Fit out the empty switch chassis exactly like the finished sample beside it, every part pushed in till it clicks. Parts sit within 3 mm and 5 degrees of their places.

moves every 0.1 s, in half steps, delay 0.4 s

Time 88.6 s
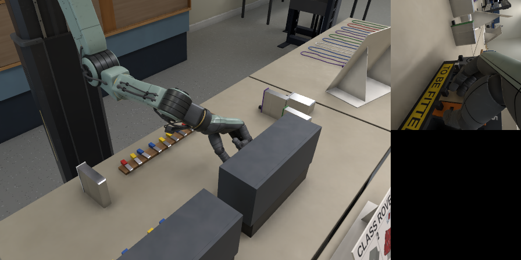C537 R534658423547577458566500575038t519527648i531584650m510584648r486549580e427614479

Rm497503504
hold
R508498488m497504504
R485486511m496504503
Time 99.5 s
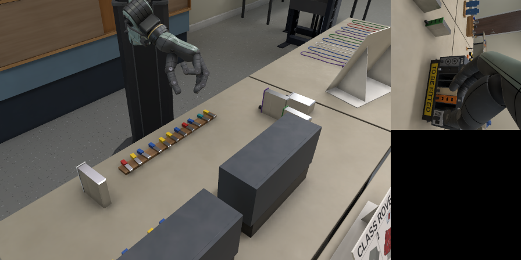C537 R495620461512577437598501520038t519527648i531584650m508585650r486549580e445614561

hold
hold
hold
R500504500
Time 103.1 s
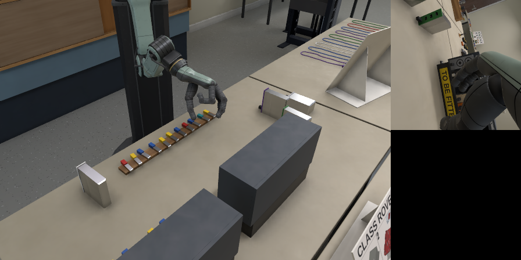C537 R511650472511582443598480491067t519513649i531600650m508600650r486549580e448653569

R552500538510528480500
R554500538510528480500
R553500539510526480500
R553500539511526478500
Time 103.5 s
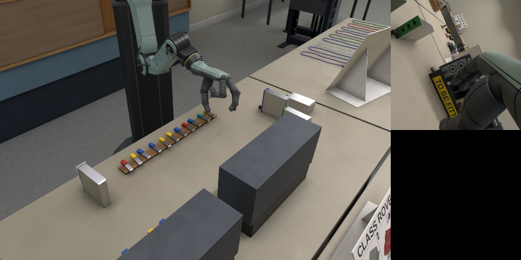C537 R523649480511585448589468467071t519511648i531601650m508601650r486549580e450655577

R554500538511528478500
R554500538510528480500
R553500539510528480500
R553500539512528479500
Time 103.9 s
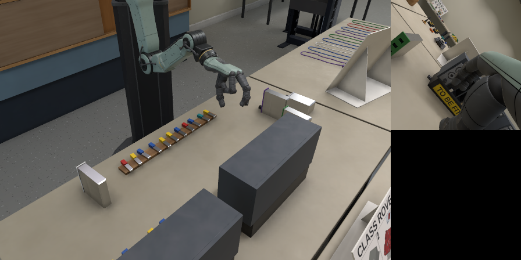C537 R535649489514587452574459447071t519511648i531601650m508601650r486549580e451656582

R553500539512528479500
R554498538511528478500
R553500537511528481500
R552500538511528481500
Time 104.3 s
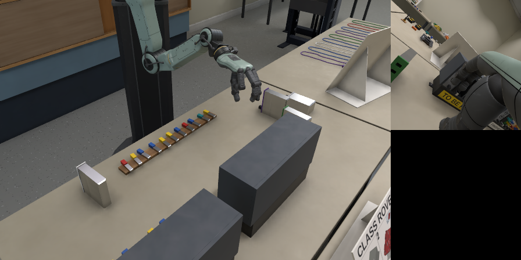C537 R547649498517588456554454429071t519511648i531601650m508601650r486549580e455655584

R553500539512528479500
R553500539512528479500
R553500539511528481500
R553500539511528481500
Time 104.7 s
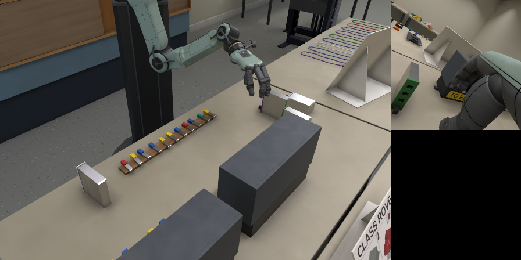C537 R559649506521589459529454416071t519511648i531601650m508601650r486549580e463654584

R553500539511528481500
R552500538511528481500
R552500538511528481500
R553502539512528479500
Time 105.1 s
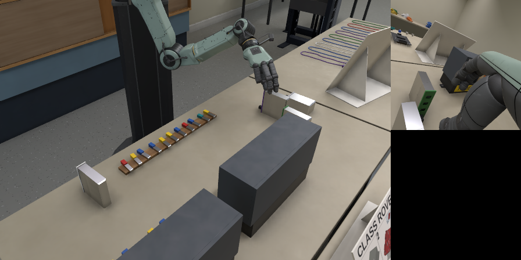C537 R571649515527588461503459409071t519511648i531601650m508601650r486549580e474650585

R553506539512528479500
R553510539511526481500
R552518538511526481500
R552526538512528479500
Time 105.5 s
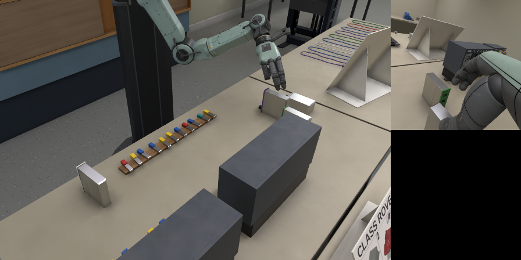C537 R583649524532587462477468408071t519511648i531601650m508601650r486549580e487645586

R553536539512528479500
R552542538511528481500
R548546536511524481500
R542544530510522483500
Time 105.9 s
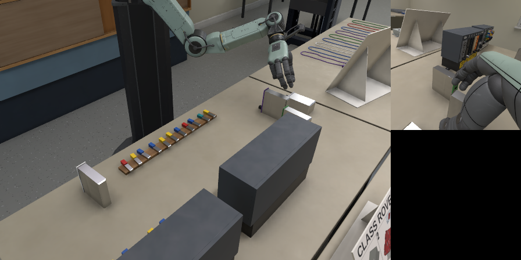C537 R594652532537585462454481413071t519511648i531601650m508601650r486549580e500637589

R525528520506514490500
hold
hold
hold
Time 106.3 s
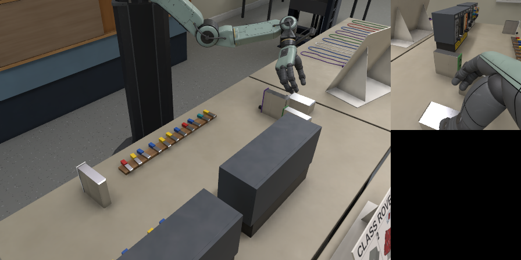C537 R606662540541582461435496424071t519511648i531601650m508601650r486549580e512626592

hold
hold
R494524499502498501500
R488546497503496499500
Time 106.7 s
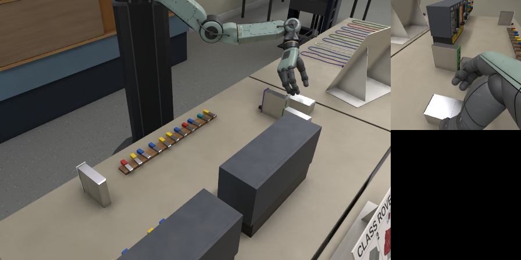C537 R608664542542582460432499427071t519511648i531601650m508601650r486549580e516622593

R490554497
R497550498
R499544502
R499534502
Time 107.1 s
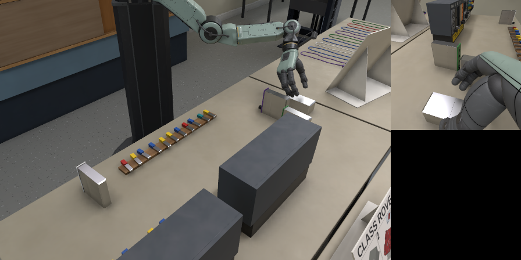C537 R607668542542582462433500426071t519511648i531601650m508601650r486549580e516623592

R499518502
hold
hold
hold
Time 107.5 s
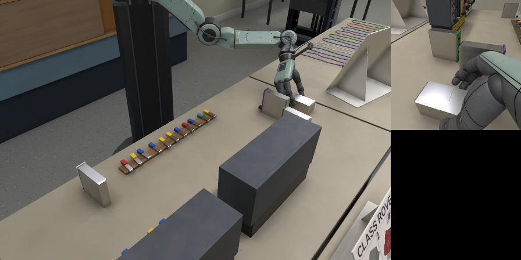C537 R606678542543582462433500425071t519511648i531601650m508601650r486549580e514624592

hold
Rt500506500i500497500m500496500
Rt500507500i500496500m500495500
Ri500496500m500495500
Rt500504500i500495500m500495500
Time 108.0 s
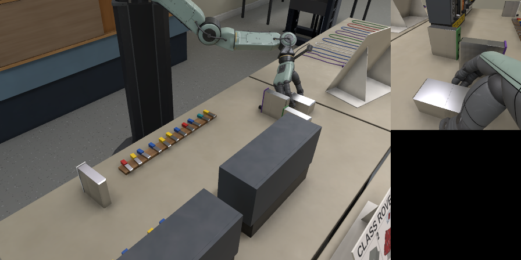C537 R606679542543582462433500425071t519511648i531601650m508601650r486549580e514624592

Rt500503500i500495500m500495500
Rt500503500i500495500m500495500
Rt500503500i500495500m500495500
Rt500499500i500494500m500495500
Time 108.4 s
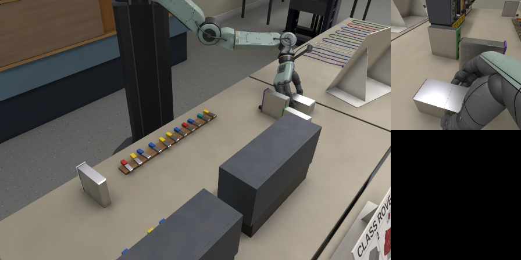C537 R606679542543582462433500425060t519518649i531597650m508596650r486549580e514624592

Ri500494500m500499500
Rt501508499i500497499m500496499
Rt502525496i499491498m500490497r500500497
Rt503539490i498484496m500483494r500500496
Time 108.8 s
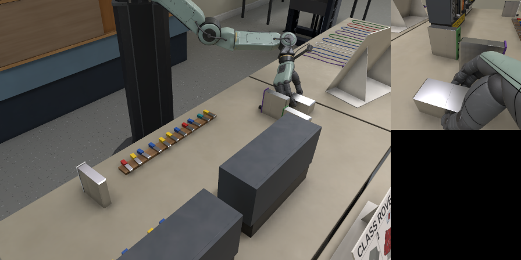C537 R606679542543582462433500425052t519520649i531591650m508591650r486549580e514624592

R500488500t504541488i498481495m499482493
R498466499t504541488i498479495m499480493r500500497
R494438491r500500497
R484414481r500500497
R474404470r500501497
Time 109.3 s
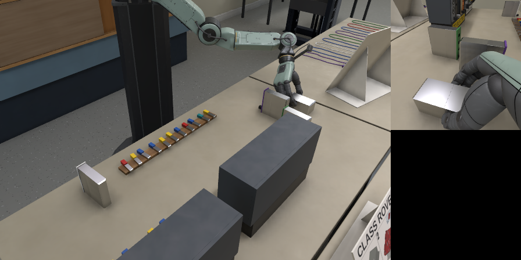C537 R606679542543582462433500425048t519522648i530589650m508589650r486549576e514624592

R471402464r500501497
R468404457
R464406455r500501497
R459416447
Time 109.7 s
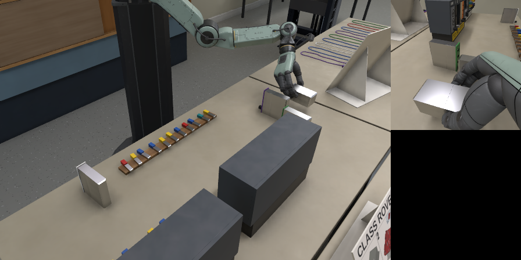C537 R604665539543582463434501425047t519522649i530588650m508588649r486549573e512627591

R450430439
R442448430r500501499
R437464422
R435480418
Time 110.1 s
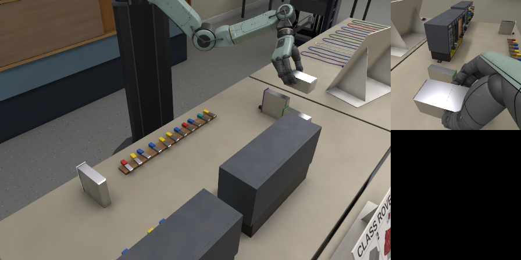C537 R597645530543582463434501425047t519522649i530588650m508588649r486550569e509629587

R433490417
R433496417
R430498418496500500500
R430498418
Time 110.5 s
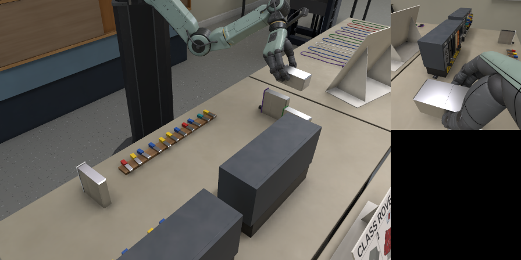C537 R584635514543582463434501425047t519522649i530588650m508588649r486551568e505632580

R432498419498502499500
R432496419
R432498419
R432496419
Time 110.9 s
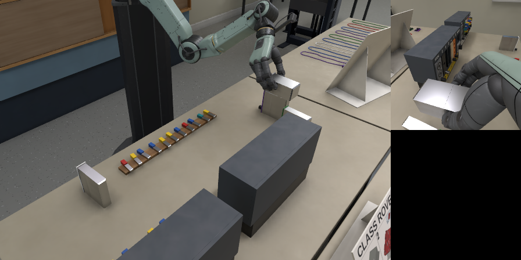C537 R569634495543582462434500425047t519522649i530588650m508588649r486551568e497636572

R432496419
R432496419
R432496419
R430498418497502498500
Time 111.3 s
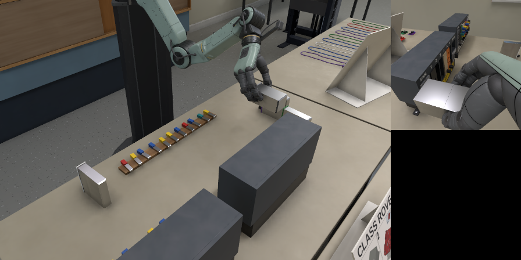C537 R554634477543582462434500425047t519522649i530588650m508588649r486551568e489639564

R430498418
R432498419
R432500419
R434508420
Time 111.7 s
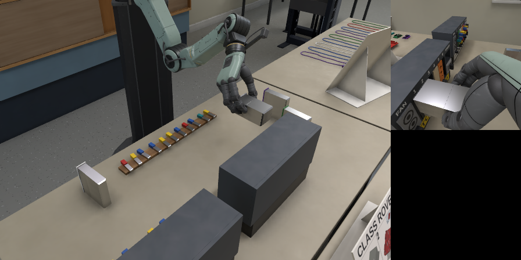C537 R540634459543582462434500425047t519522649i530588650m508588649r486551568e482639556

R434518420
R436528424
R438538425
R444540434
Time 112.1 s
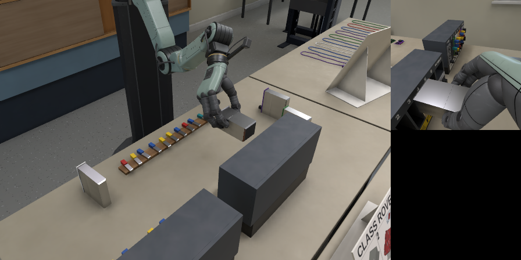C537 R525635441544581461433500425047t519522649i530588650m508588649r486551568e475638547

R453538446
R470528465
R488512486
R500500500
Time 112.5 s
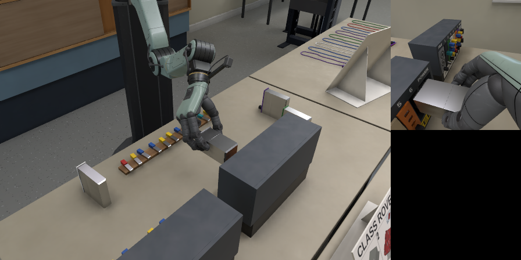C537 R511642423544581461433500425047t519522649i530588650m508588649r486551568e469636540

hold
hold
R512498491499500497500
R523496481
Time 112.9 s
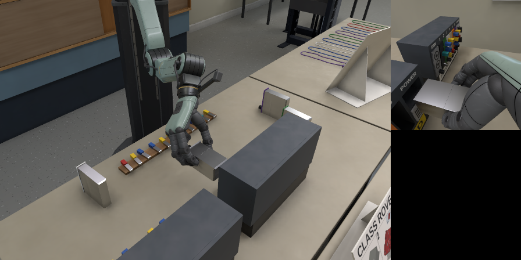C537 R505648417544581461433500425047t519522649i530588650m508588649r486551568e465635537

R523494481
R515496486
R511498490
R510494492
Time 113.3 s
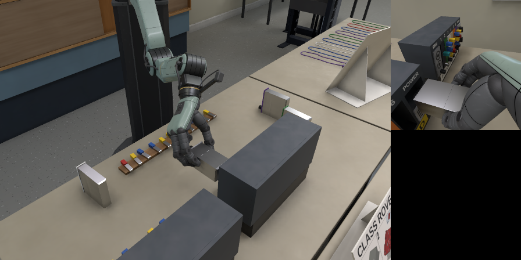C537 R507648416544581461433501426047t519522649i530588650m508588649r486551568e466635537

R508496495
hold
hold
hold
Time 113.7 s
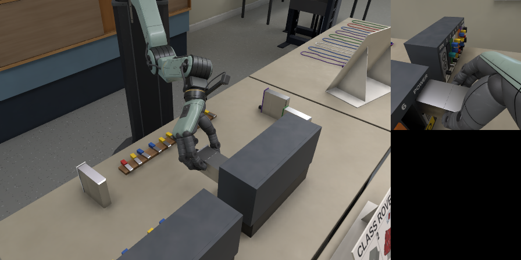C537 R511647412544581461433501426047t519522649i530588650m508588649r486551568e468632534

hold
R513498489
R525498478
R531496472
R530496474
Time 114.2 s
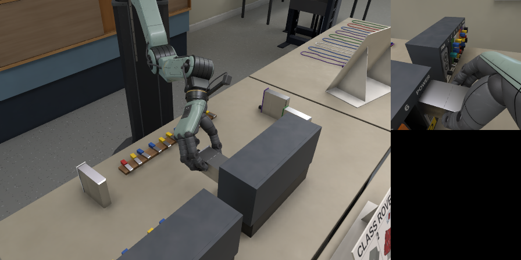C537 R511647412544580461433501426047t519522649i530588650m508588649r486551568e469631533

R518494485
R507494497
hold
hold
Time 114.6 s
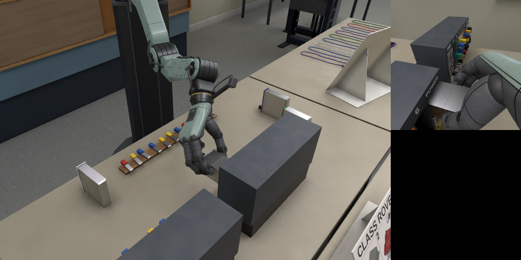C537 R516648408544581461433501426047t519522649i530588650m508588649r486551568e471627530

R502498501t502522496i500489498m500490498
Rt500499500i500499500m500499500
Ri500501500m500501500
hold
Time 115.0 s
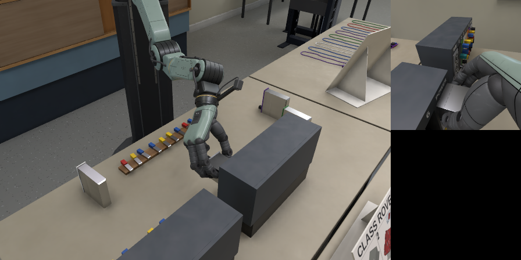C537 R518647405544581461433501426047t519522649i530588650m508588649r486551568e473624528

Rt500500499i500501500
Rt500499500m500500499
R499500502t500495500i500504500m500504500r500500501
Rt501493500i500508500m500509500r500498505
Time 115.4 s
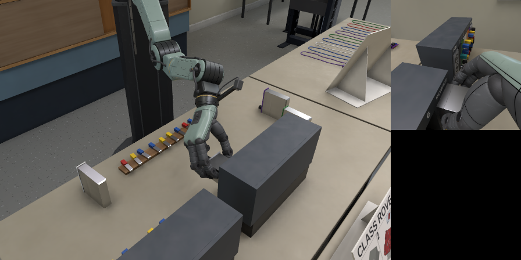C537 R519647405545580461433501426051t519520649i530590650m508590650r486551568e473624528

Rt501495500i500508500m500509500r500499506
Ri500504500m500504500r500499507
Ri500500499m500499500r500499506
Rt500501500i500499500r500498505
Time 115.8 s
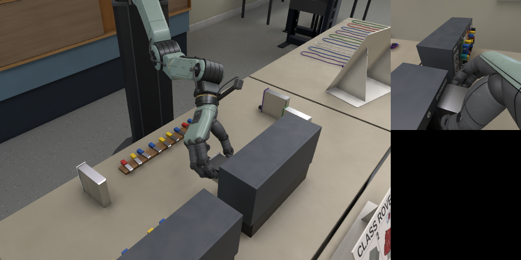C537 R519647406545580460433500426057t519517649i530594650m508593650r486551568e473624528

R487500511r500499503
R468500530
R453500542
R450500544
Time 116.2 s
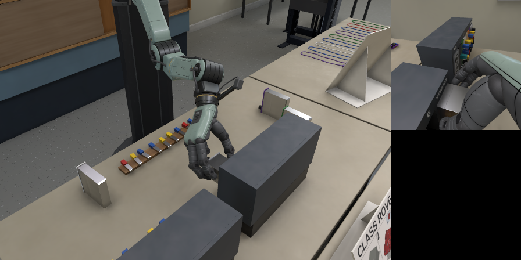C537 R519647406545580461433500426066t520513648i530599650m508599650r486549577e473624528

R458504547
R472508551499500497500
R496510549496500495500
R526514546491500495500
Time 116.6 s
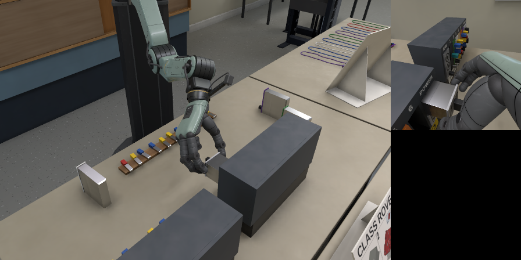C537 R511647412545580460433500426065t520514648i530598650m508598650r486548579e469630533

R545514523493500496500
R552508487
R548502464
R543502463
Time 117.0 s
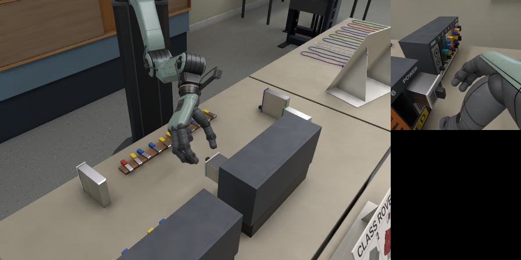C537 R508649423547578458433500426065t520514648i530598650m508598650r486548579e464639542

R534500471i501498500
R522498483
R513498489i501497500
R512500491
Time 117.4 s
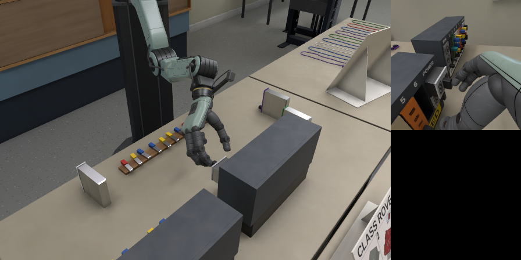C537 R518650420547576456433499426066t520514648i530600650m508598650r486548579e468637542

R516500489i501496500
R520500486i502496500
R522500487
hold
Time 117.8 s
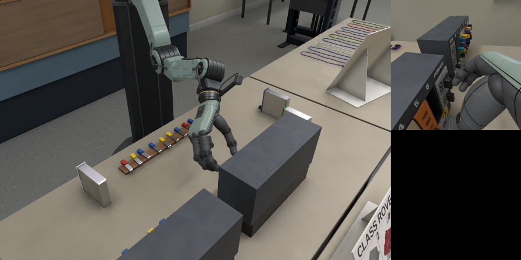C537 R522650416547577456432500426066t520514648i530600650m508598650r486548579e472633538

hold
R521502492
hold
Ri505498501
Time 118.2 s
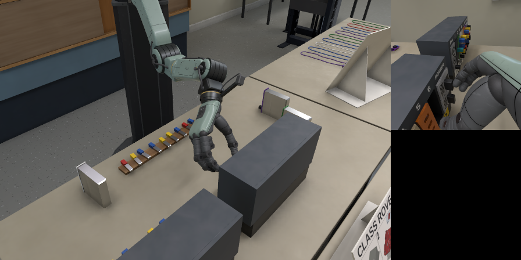C537 R522650415546577455431499428065t520514648i527598649m508598650r486548579e473632537

Ri506498501
R518502490
R520502486i507498500
R523502486
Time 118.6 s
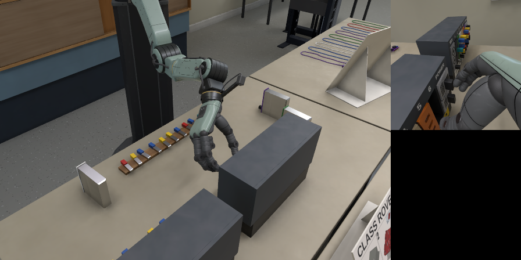C537 R522650415546577455430499428065t520514648i527598650m508598650r486548579e473632537

Ri508498501
Ri508498501
Ri508498501
Ri509498501
Ri509498501
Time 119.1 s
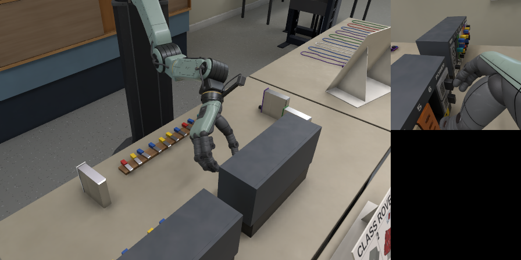C537 R522650415545577455430499429065t520514648i528598649m508598650r486548579e474631536

Ri510498501
R509500505t500504500i503500500m500497500
R484500535t500505500i501501500m500495500
R482500561t500505500i499500500m500495500
R510500583500496500500t500504500i498501500m500495500
R544496585502500501500t500504500m500495500
R564500579502502504500
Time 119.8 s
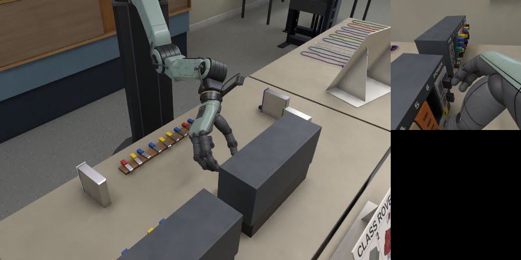C537 R522650417546576455431500428064t520516648i533601650m508596650r486548579e473632537

R575504574t500503500
R577502573503500502500i500497500m500498500
R577498577503502502500t501515498i499491500m500493498r500500498
R577498577t499500500i500498500m501500500r500500501
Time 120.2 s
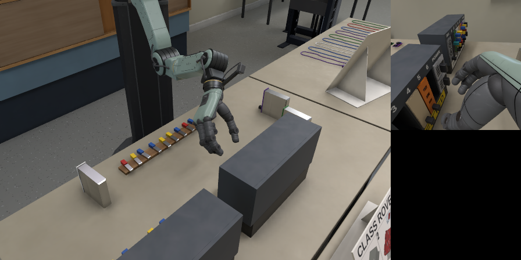C537 R526649434547577456432500427055t520521649i531602650m508590650r486548579e471640548

R578500576503500502500t499498501i500498500m500502501r500500501
R581502575503500502500t499494501i501496500
R580502577503502502500i500495500m500501500
R575500576i500495500
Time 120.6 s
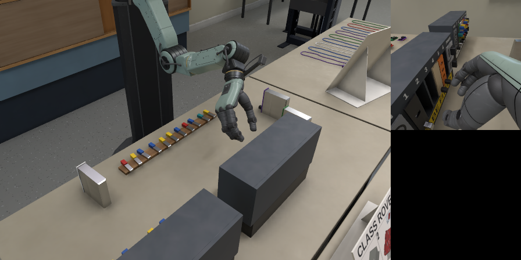C537 R543650450545578456430499428041t520530648i530596650m508585649r486548578e478640555

R576498574502502501500i500495500
R576500574503502502500
R578500573
R578500573503500502500i500499500
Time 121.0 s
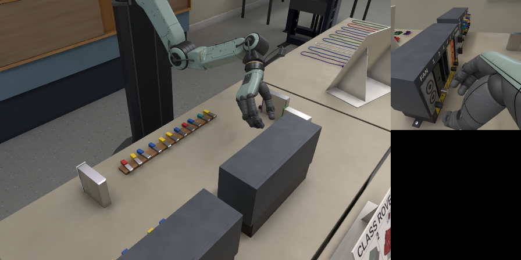C537 R560650467543579457429499429047t519524649i531593650m508588650r486548580e487638560

R572500570
R564498564502502501500
R546500547502502501500
R522500522
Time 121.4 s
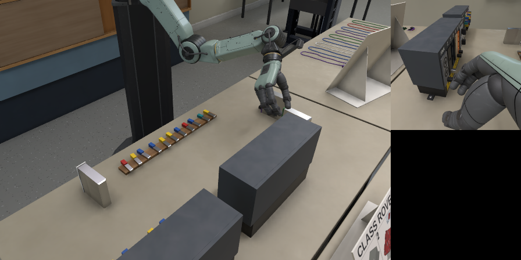C537 R577650483541580457429499430045t519524649i531589650m508588650r486548580e497634566

hold
hold
hold
hold
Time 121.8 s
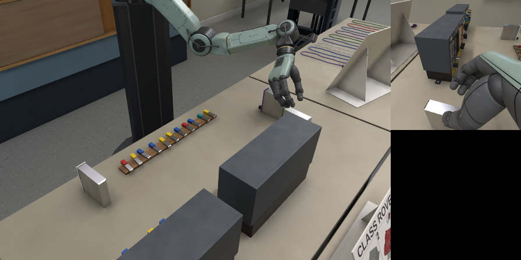C537 R589650495540581457427499431045t519524649i531588650m508588650r486548580e507627571

R499524497502498501500
R498548496
R495556497
R498550499
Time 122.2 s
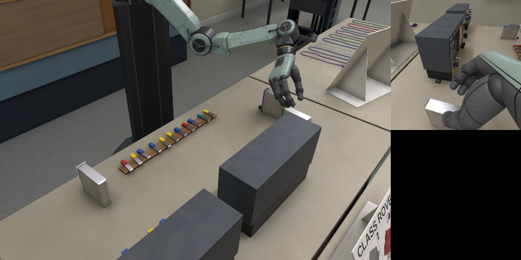C537 R589650495540581458428500431045t519524649i531588650m508588650r486548580e507627571

R500542500
R500534500
R499520502
hold
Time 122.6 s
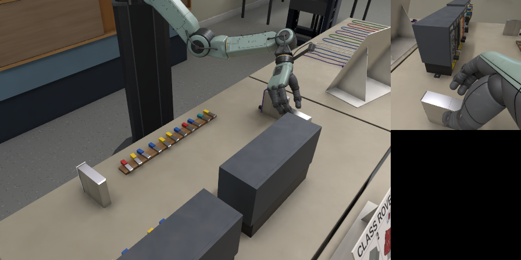C537 R589660495540582459428500430045t519524649i531588650m508588650r486548580e506629571

hold
hold
Rt500502500i500498500m500499500
Rt500505500i500495500m500495500
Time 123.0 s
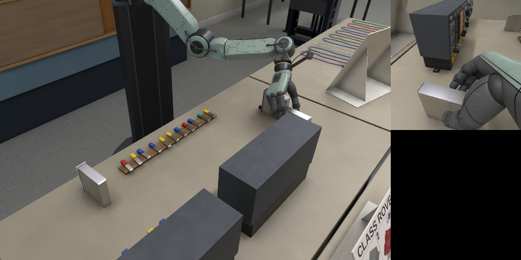C537 R589666495540582459428500430045t519524649i531588650m508588650r486548580e505629571

Ri500495500
Rt500505500i500494500m500495500
Rt500504500i500494500m500495500
Rt500504500i500494500m500495500
Rt500504500i500494500m500495500
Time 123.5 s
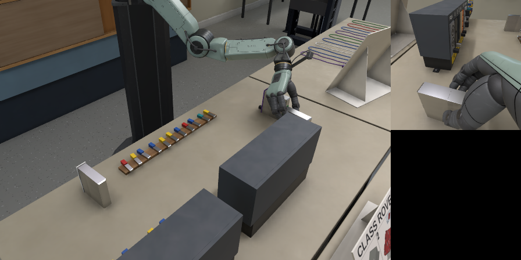C537 R589666495540582459428500430038t519527649i531585650m508585650r486548580e505630571

Rt500505500i500494500m500495500
Rt500500499i500499500m500495500
Rt500502499i500498499m500499500
Rt501514497i499493498m500496498r500500498
